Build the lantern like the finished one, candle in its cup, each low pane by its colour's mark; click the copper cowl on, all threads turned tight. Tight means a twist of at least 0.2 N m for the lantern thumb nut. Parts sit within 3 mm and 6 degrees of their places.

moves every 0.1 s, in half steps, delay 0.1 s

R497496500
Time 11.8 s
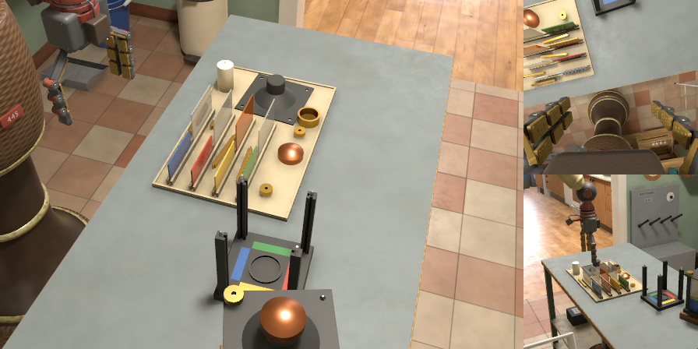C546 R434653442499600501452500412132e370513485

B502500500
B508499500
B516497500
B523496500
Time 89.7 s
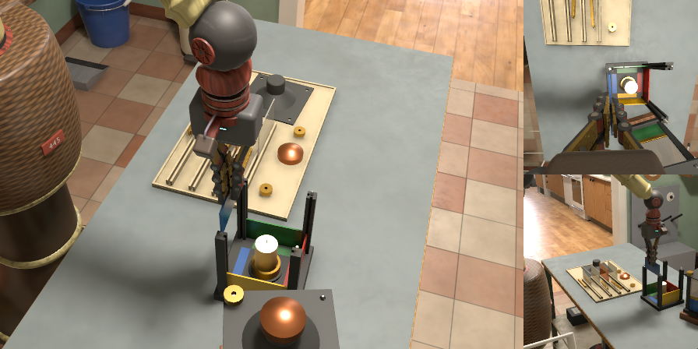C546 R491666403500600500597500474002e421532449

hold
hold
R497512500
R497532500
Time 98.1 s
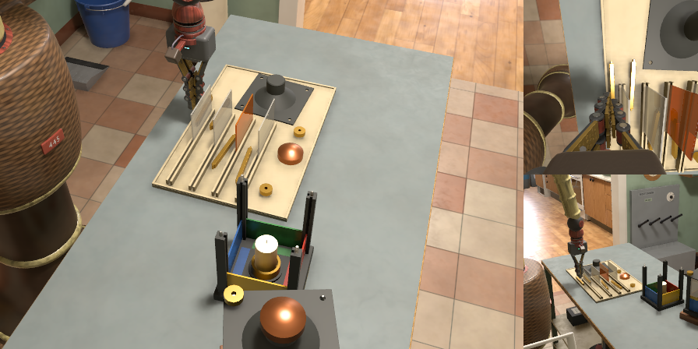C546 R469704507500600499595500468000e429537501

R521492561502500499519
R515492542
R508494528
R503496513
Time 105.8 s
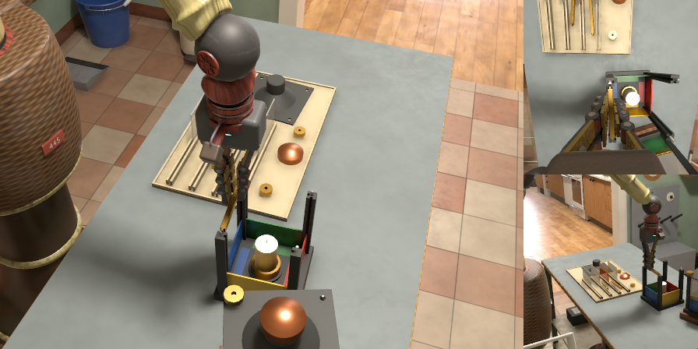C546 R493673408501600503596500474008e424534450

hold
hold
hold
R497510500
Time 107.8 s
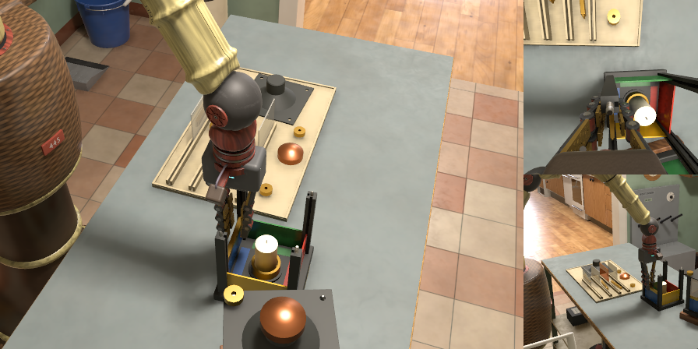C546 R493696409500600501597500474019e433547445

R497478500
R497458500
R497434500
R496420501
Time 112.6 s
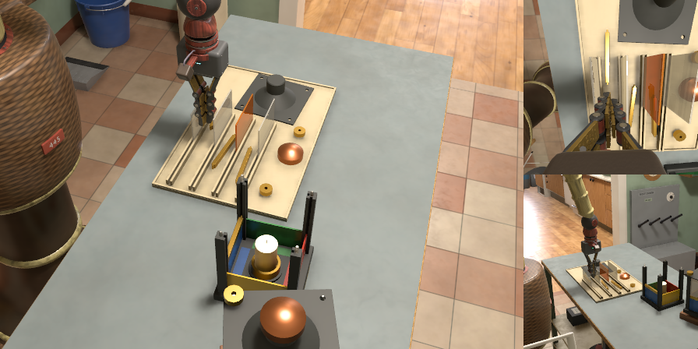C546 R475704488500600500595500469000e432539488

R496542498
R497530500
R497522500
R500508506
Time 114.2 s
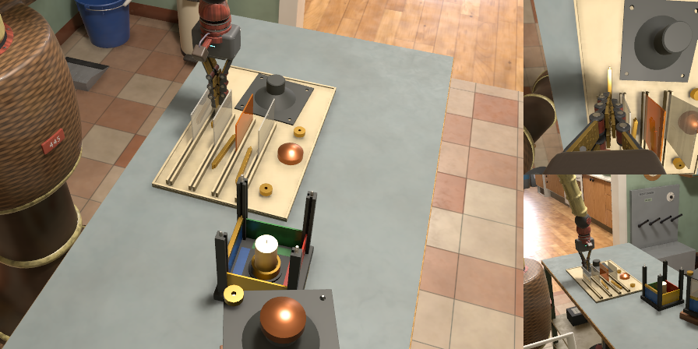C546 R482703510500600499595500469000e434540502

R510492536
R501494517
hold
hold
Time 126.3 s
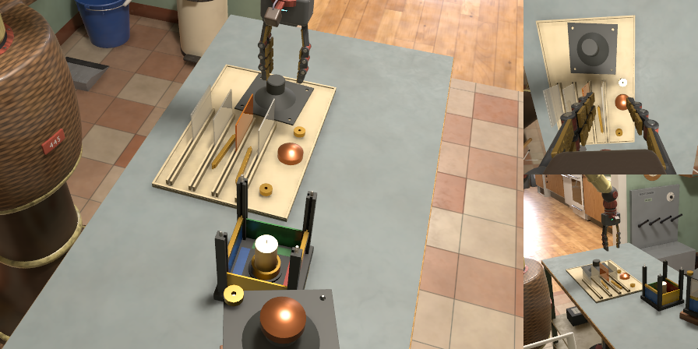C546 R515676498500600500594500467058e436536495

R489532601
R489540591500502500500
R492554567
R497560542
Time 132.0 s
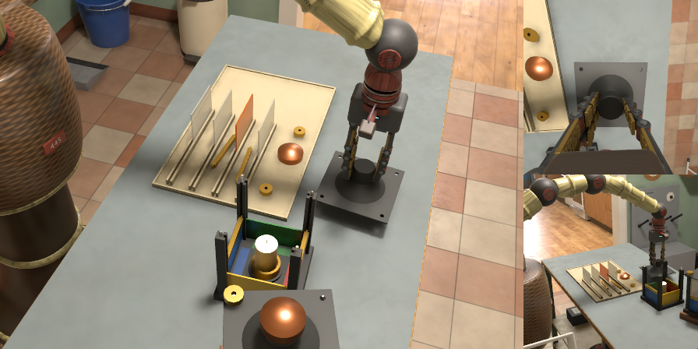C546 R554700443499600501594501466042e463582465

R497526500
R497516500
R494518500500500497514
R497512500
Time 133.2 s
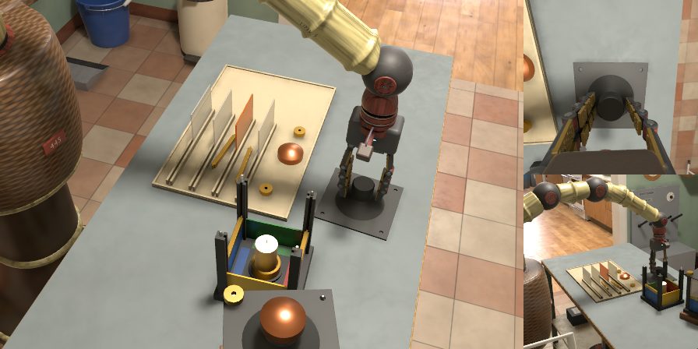C546 R554708443500600500594500466056e464587465

R497480500
R497464500
R496458498
R493466501
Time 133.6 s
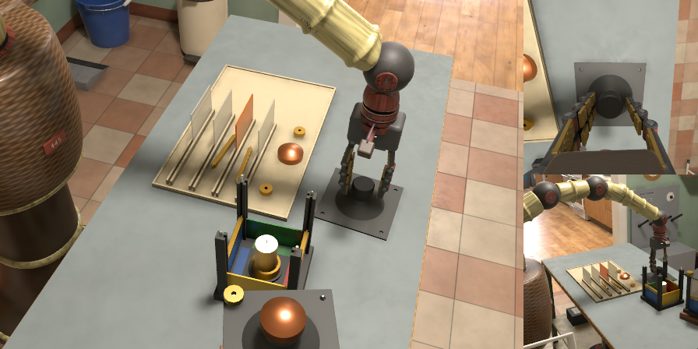C546 R555704443500600500594500466056e463583465

R492464499
R488456502500500500463
R470454505
R450458509
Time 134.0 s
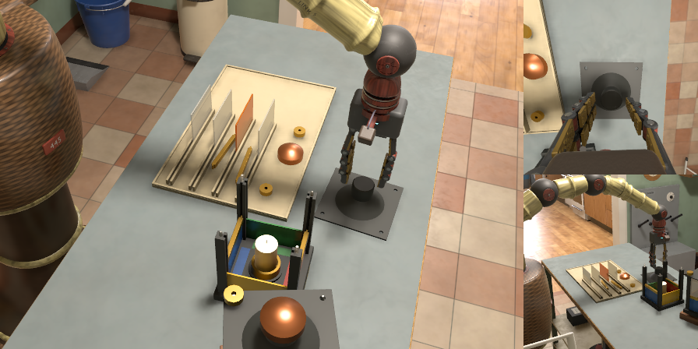C546 R554697443500600500594500466056e462578465

R425472511
R407488514
R396500517
R396502517501498502500
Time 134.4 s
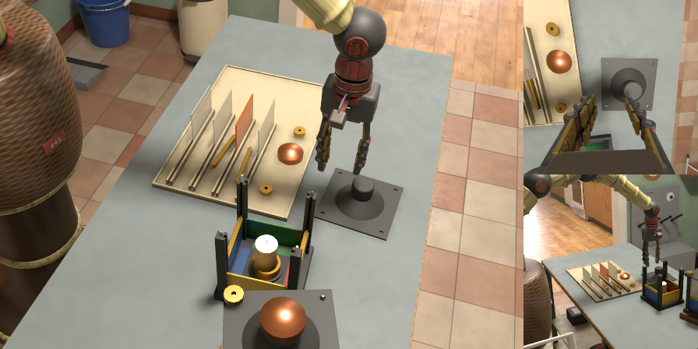C546 R536692446501600500594499466045e451558467

R395502519
R395502519
R395502519
R395502519500498503500
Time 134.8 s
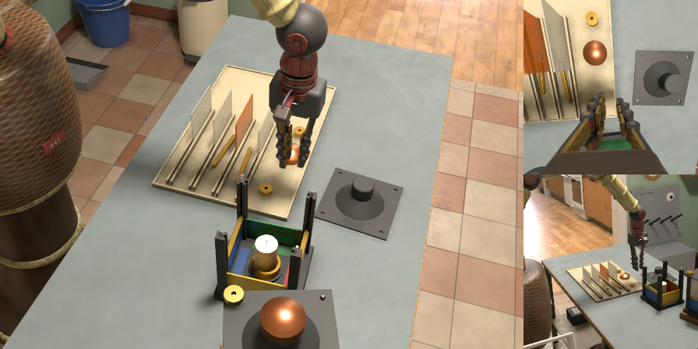C546 R514693450501600500594499467019e441546469

R395502519
R396502517
R398502516
R405506515500498500500
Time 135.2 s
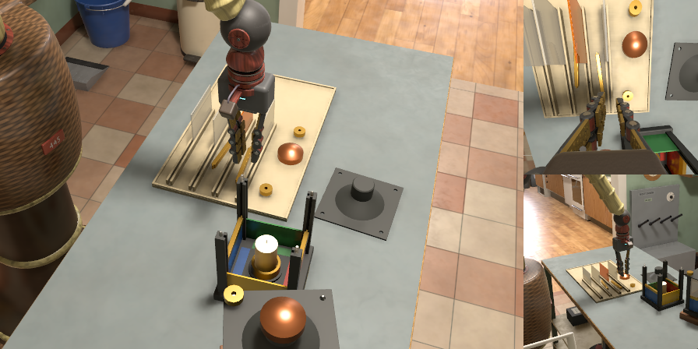C546 R492694454500600500595500467019e431538470

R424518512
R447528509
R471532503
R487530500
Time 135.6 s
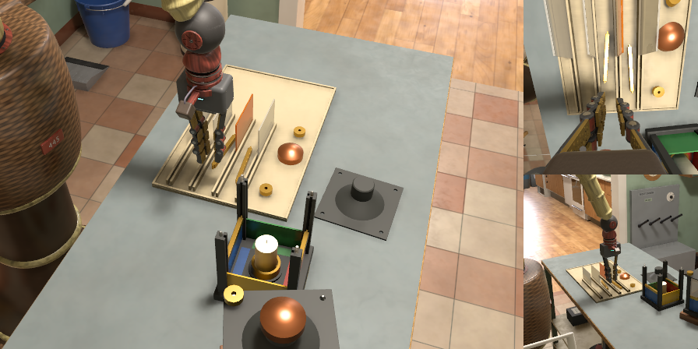C546 R477699457501600500595499468019e429538470

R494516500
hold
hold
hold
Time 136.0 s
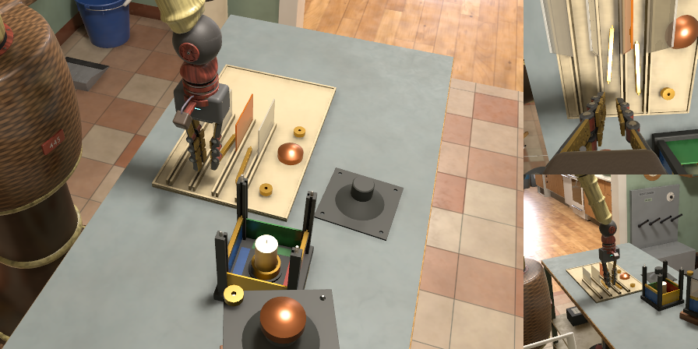C546 R477703457500600500595500468019e430539470

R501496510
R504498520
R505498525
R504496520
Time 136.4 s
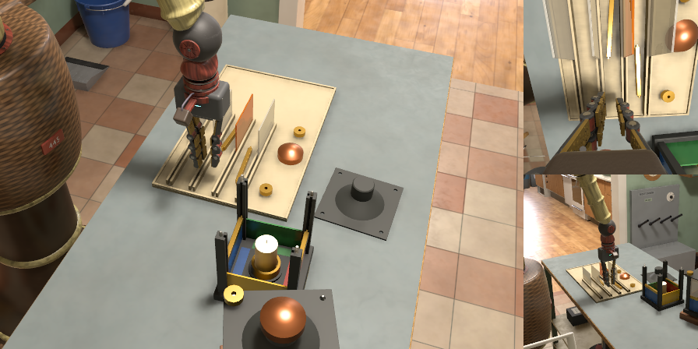C546 R477703460500600500595500468019e431539472

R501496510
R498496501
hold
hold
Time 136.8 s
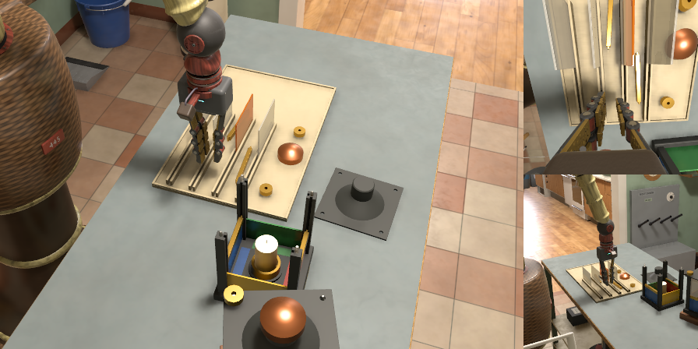C546 R478702462500600500595500468019e431539473

R497484500
R497468503
R500448506
R500436513
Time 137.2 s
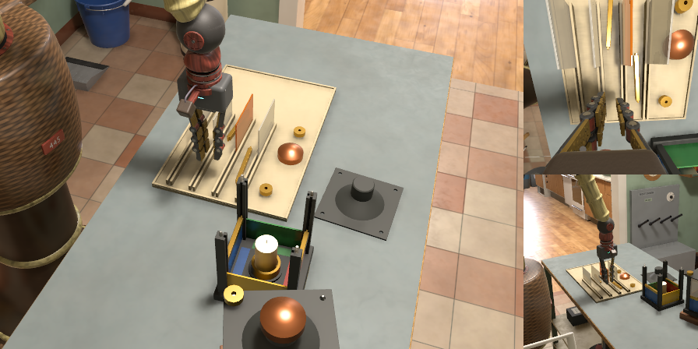C546 R478698462501600500595499468019e427535474

R506432526
R511440538501500502500
R513458539
R510476533
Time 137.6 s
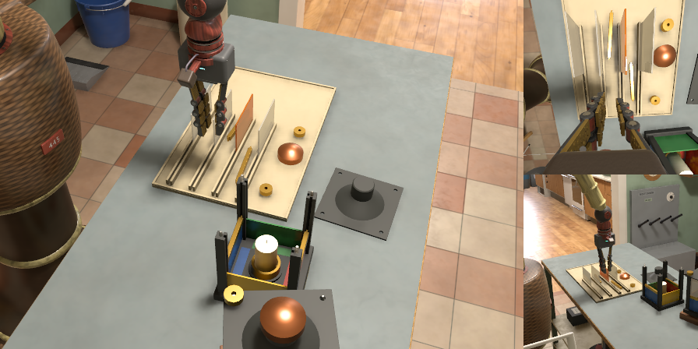C546 R480687467501600500595499468019e422529478

R508490528
R506496526
R508506528
R508518530
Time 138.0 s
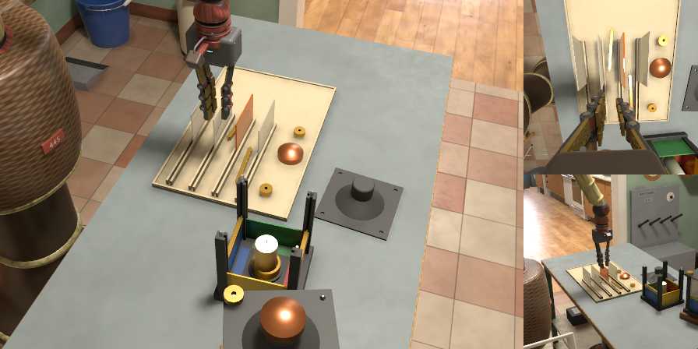C546 R482684474500600500595500468019e422528482

R505526522
R501524510
R498512501
hold
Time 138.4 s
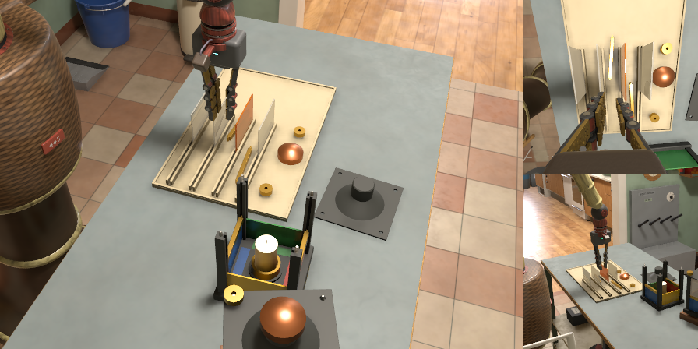C546 R484690479499600500595500468019e427532484

hold
hold
R503502500
R506508500500500500481
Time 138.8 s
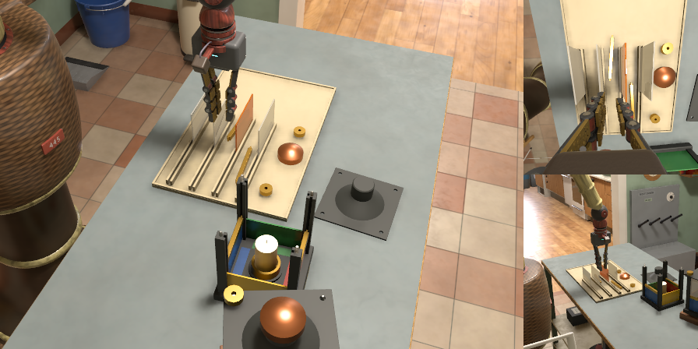C546 R484690479500600500595500468019e427532484

hold
hold
hold
R496496498
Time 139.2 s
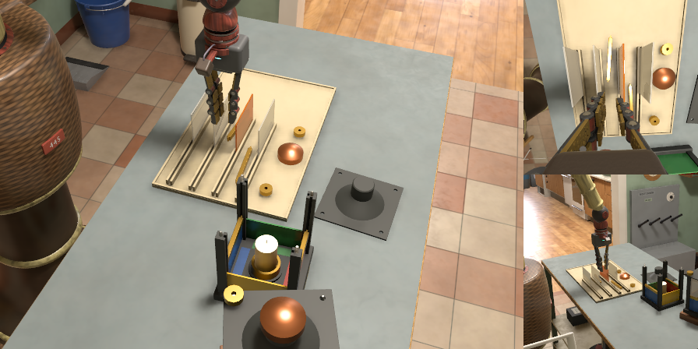C546 R485691479500600500595500468018e428533484

hold
hold
hold
R497500500
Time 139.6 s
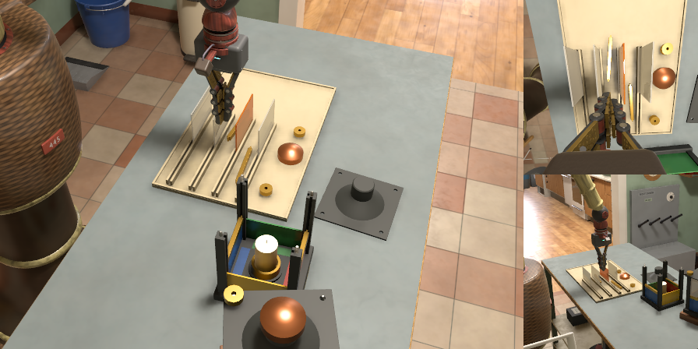C546 R485691479500600500595500468000e428533484

R497512500
R497530500
R497550500
R499564498
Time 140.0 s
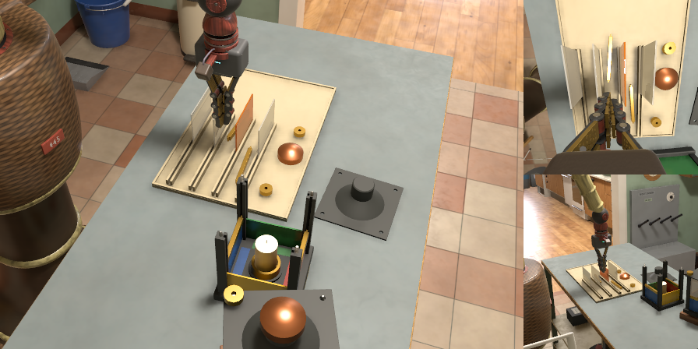C546 R485696479500600500595500468000e432538483

R497564500
R497554500
R497538500
R496526501
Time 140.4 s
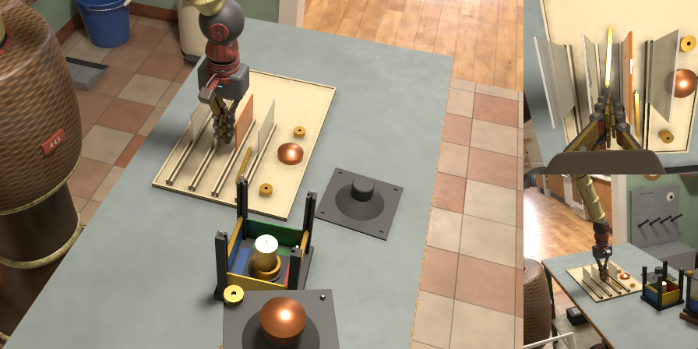C546 R485708479499600500595501468000e438545483

R501512507
R502502514
R505496522
R508496528
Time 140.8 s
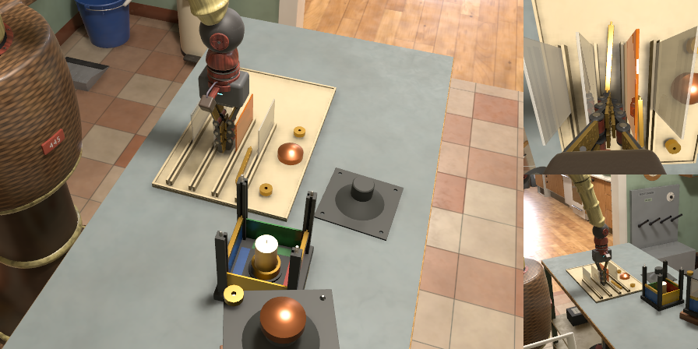C546 R486713481500600500595500468000e440548485

R509496529
R505494525
R502480512
R498466504
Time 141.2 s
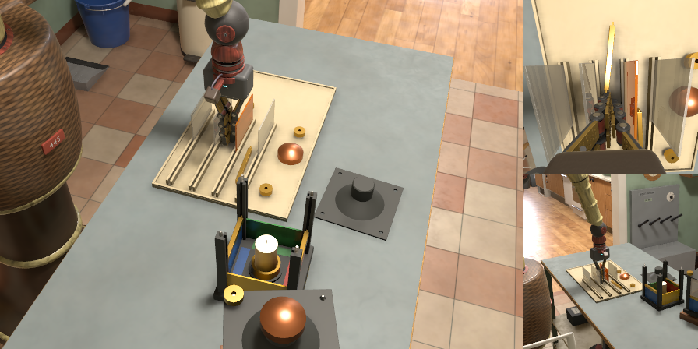C546 R488712487500600500595500468000e440548488

R501460507
R504464520
R514474541
R519486560
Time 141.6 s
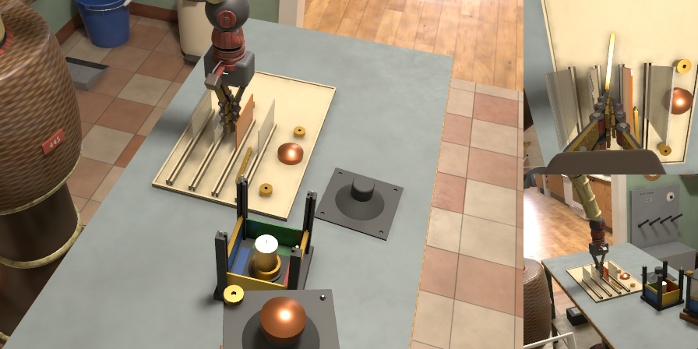C546 R489705490500600500595500468000e437543491

R525492576
R528490582
R525490573
R519492560502500499519
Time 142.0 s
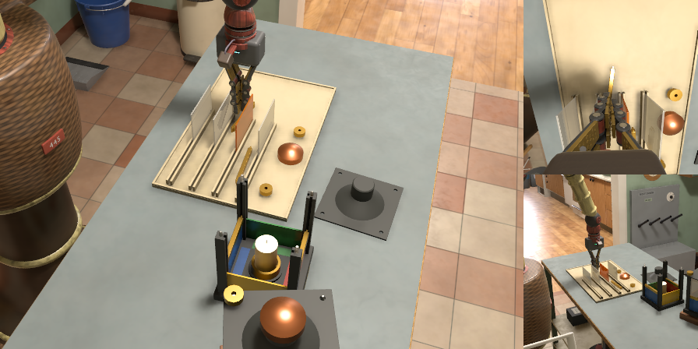C546 R494704504500600499595500468000e439545498

R514492544
R508492530
R503496516
hold
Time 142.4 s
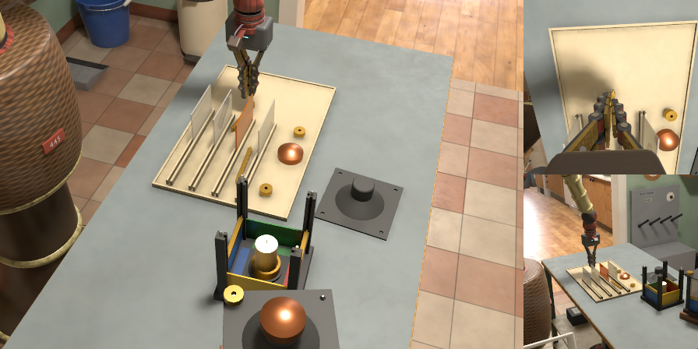C546 R498703514500600499595500468003e439546504

hold
hold
hold
hold
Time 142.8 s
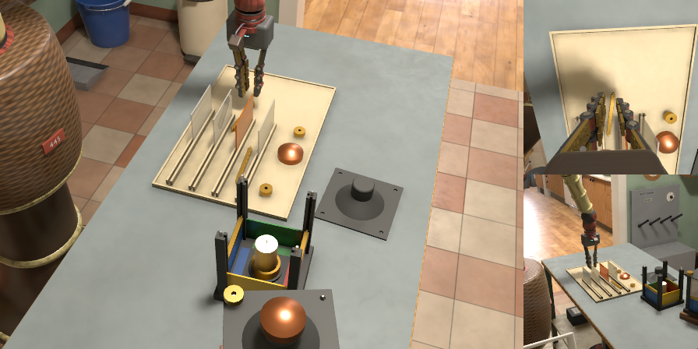C546 R498703515500600500595500468019e439546504

R495500494500504500500
R494506487500510500500
R493512480500514500500
R492516478500518500500
R492522481502518499500
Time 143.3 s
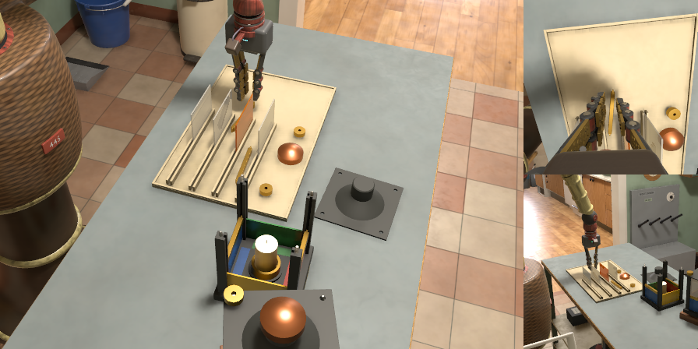C546 R497705512500600500592500461019e441548503

R493524485502514499500
R495522491
R496520495
hold
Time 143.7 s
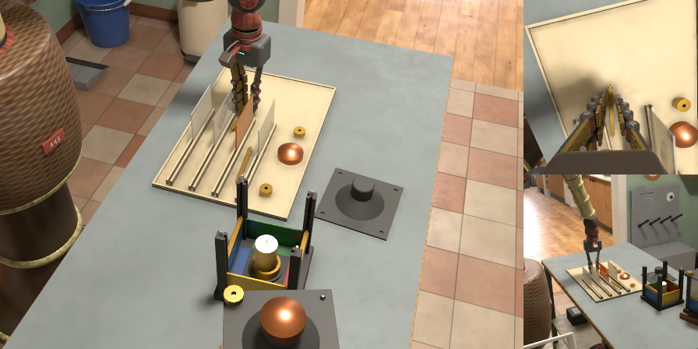C546 R497711509500600500588500453019e443551502

R499500498
hold
R497496500500500500481
hold
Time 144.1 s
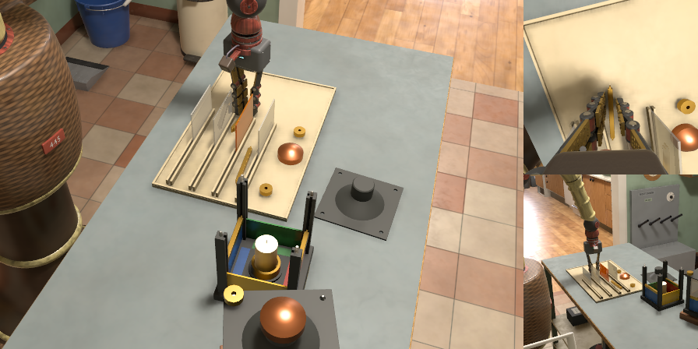C546 R497712509500600500588500453019e443552502

hold
hold
hold
hold
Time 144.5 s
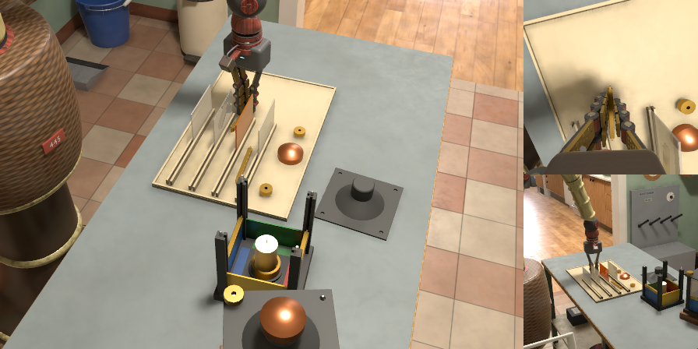C546 R497712509500600500588500453009e443552502

hold
hold
hold
hold
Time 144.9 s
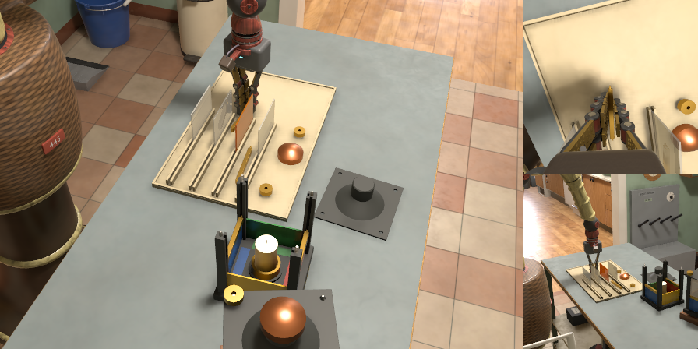C546 R497712509500600500588500453008e443552502

hold
hold
R499478498
R499456498
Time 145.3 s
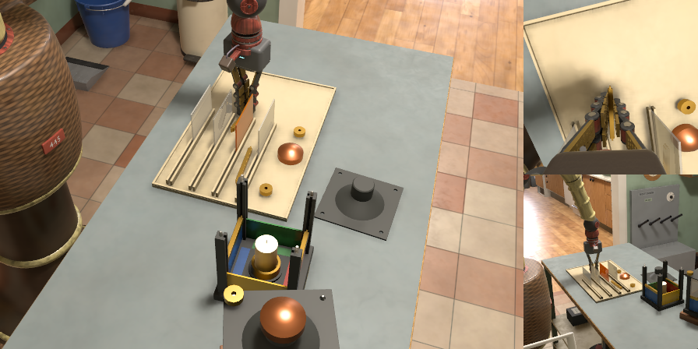C546 R497711509500600500588500453008e443551502

R496430498
R495414497500502500500
R499398490500506500500
R502392477500508503500
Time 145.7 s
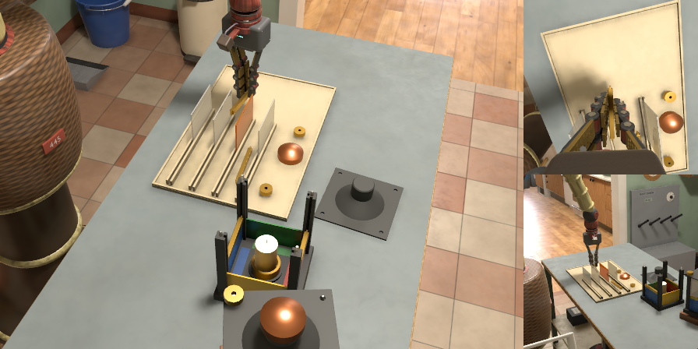C546 R497694509501600500587499451008e434539500

R505396459500516503500
R510406444500524500500
R513422426500530500500
R515438413500534500500
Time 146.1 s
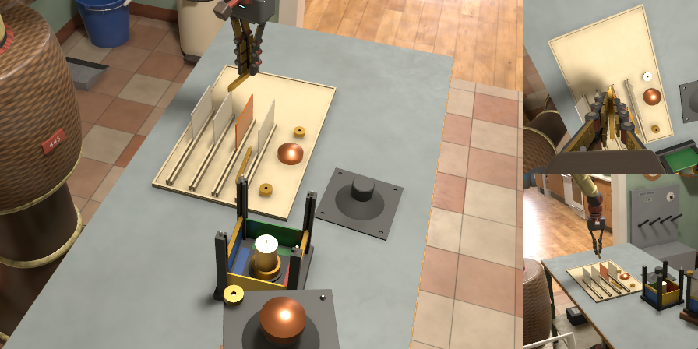C546 R499674497501600501578500438008e425528493

R516456408500538500500
R516470408502538499500
R516476408502538499500
R516480408500538497500
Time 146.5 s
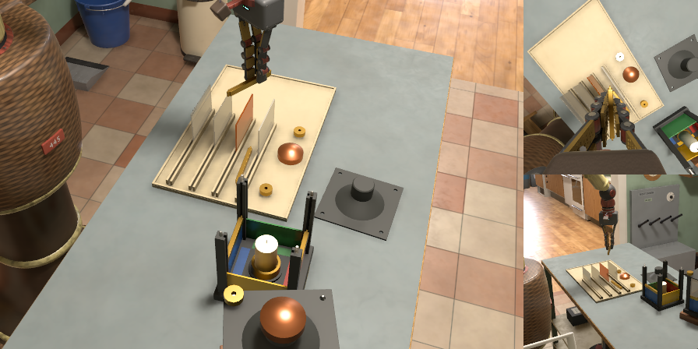C546 R503668480501600502561501421008e424527486

R514480409499538498500
R514478409499538498500
R516478408500538497500
R516480408500538497500
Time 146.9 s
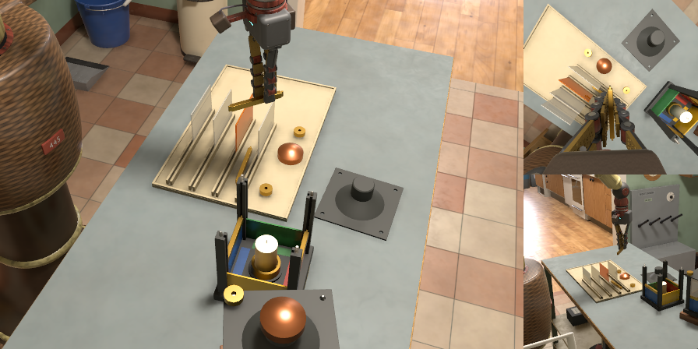C546 R507663457503600502532501405008e425527475

R514480409499538498500
R517478409497538497500
R514480409499538496500
R514480409499536496500
